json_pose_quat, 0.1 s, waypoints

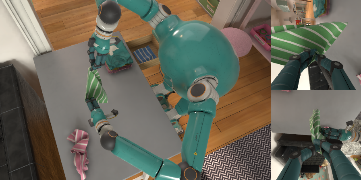R 499 6 1058, 41 10 -91, -24 97 -1, 0, tips 0 3 142, 12 1 147, -12 7 149. L 556 72 889, 15 -93 -33, 5 34 -94, 0, tips 0 1 144, 12 -5 148, -12 -9 149. Base. Camera 522 530 1740, -18 -46 -87, -94 34 2
{"right": {"position": [0.499, 0.006, 1.058], "rotation": [0.214, -0.120, 0.969, 0.024], "gripper": 0.000, "thumb": [0.000, 0.003, 0.142], "index": [0.012, 0.001, 0.147], "middle": [-0.012, 0.007, 0.149]}, "left": {"position": [0.556, 0.072, 0.889], "rotation": [0.074, -0.024, 0.816, -0.573], "gripper": 0.000, "thumb": [0.000, 0.001, 0.144], "index": [0.012, -0.005, 0.148], "middle": [-0.012, -0.009, 0.149]}, "base": [0.000, 0.000, 0.000]}

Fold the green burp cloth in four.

{"right": {"position": [0.499, 0.005, 1.061], "rotation": [0.217, -0.125, 0.968, 0.026], "thumb": [0.000, 0.021, 0.130], "index": [0.012, -0.019, 0.136], "middle": [-0.012, -0.016, 0.136]}, "left": {"position": [0.550, 0.070, 0.885], "rotation": [0.074, -0.023, 0.817, -0.572], "thumb": [0.000, -0.022, 0.130], "index": [0.012, 0.016, 0.136], "middle": [-0.012, 0.017, 0.136]}}
